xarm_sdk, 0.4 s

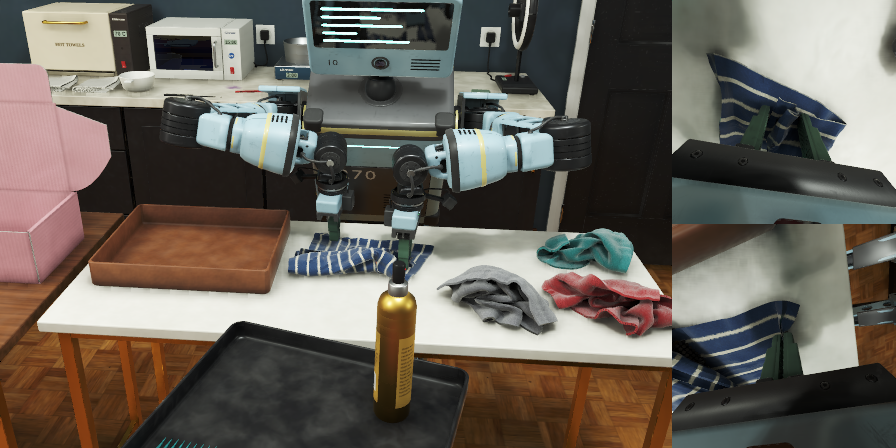R 339 -87 818, -17 3 -99, -98 13 17, 2. L 436 71 817, 0 0 -100, 99 -13 0, 39. Base. Camera 1674 38 1477, -90 -8 -43, -9 100 1
right.set_servo_cartesian([339.1, -86.9, 818.2, 170.3, 0.5, -97.9])
right.set_gripper_position(17)
left.set_servo_cartesian([435.6, 70.8, 816.6, 179.8, -0.2, 82.6])
left.set_gripper_position(298)
base.move(0.0, 0.0, 0.0)

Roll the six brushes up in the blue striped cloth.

right.set_gripper_position(27)
left.set_servo_cartesian([435.6, 70.8, 816.5, 179.8, -0.2, 82.6])
left.set_gripper_position(252)
